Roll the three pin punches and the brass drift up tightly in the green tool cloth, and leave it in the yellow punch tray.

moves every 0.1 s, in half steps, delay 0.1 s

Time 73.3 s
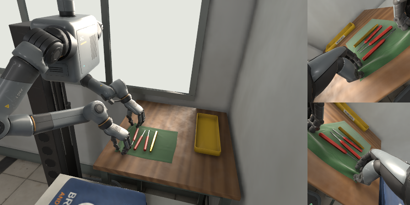C529 R472663432500600500599500484015t516530623i525561625m506561624r486562621e381598376 L485662480500600500405500531014t516470624i525439624m506440624r486440621e393614545

R508506497t500504500i500495500m500496500r500496500 L508506499t500494500i500504500m500505500r500505500
Rt500504500i500495500m500496500r500495500 Lt501494500i500504500m500505500r500505500
Rt501505500i500495500m500496500r500495500 L502506500t501494499i500504500m500505500r500505500
R500504498t501505500i499495500m500496500r500495500 Lt501493499i500504500m500505500r500505500
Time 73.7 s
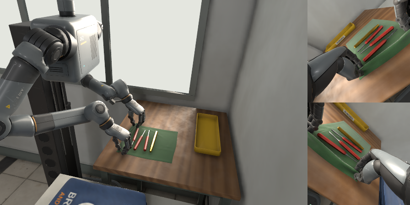C529 R473663431500600500599500484006t516534623i524555625m506557624r487557621e382598377 L486662479500600500405500531004t516465624i524443624m506446625r487446621e394614544

Rt501505500i499494499m500495500r500495500 L500506500t500497499i500504500m500501499r500505500
R500506498t500505500i499494499m500495500r500495500 Li500505500
Rt500505500m500495500r500495500 Li500505500
Rt501506498m500499499 Li500505499
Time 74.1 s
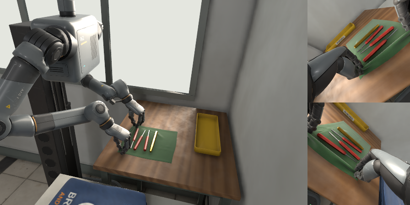C529 R473663431500600500599500484000t517537624i524552625m506552625r487551621e382598376 L486662479500600500405500531000t517462624i524447625m506447624r487451621e394614544

Rt502516494i499489496m500495497 Lt501489497i500506497m500503499
Rt503526489i499484493m500492496 Lt503479493i499510495m500506498
Rt504529488i499482492m500491496 Lt504472488i499515493m500508497
Lt504472488i499515493m500507497
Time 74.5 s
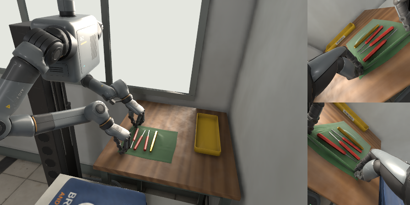C529 R473663431500600500599500484000t517538624i524551625m506551625r487548621e382598376 L486662479500600499405500531000t516462624i524449625m506449624r487452621e394614544

R505500497 L504500501t504472488m500507497
R513486494 L514484498i499515493
R523470491 L527470496502502500500t504471488
R532462490 L535462493e538516491
